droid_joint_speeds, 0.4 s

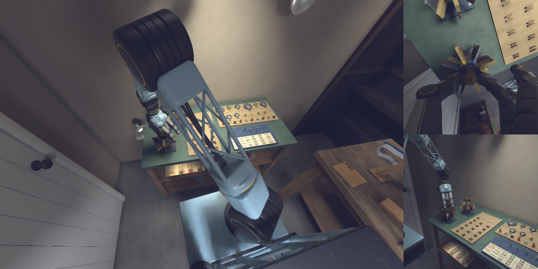R joints -37 36 -15 104 10 44 140, 642 276 181, -3 -4 -100, -54 -84 5, 25, tips 0 -26 175, 30 94 176, 0 22 177, -30 94 176. Torso joints 559. Camera 13 184 904, 60 -16 -79, -26 -97 0

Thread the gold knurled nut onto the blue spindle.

[-0.22, 0.06, -0.34, -0.01, 0.39, 0.08, 0.91, 0.93, 0.000, 0.000, 0.000, 0.000, 0.000, 0.000, 0.000, 0.000, 0.000, 0.000, 0.000, 0.000, 0.000]
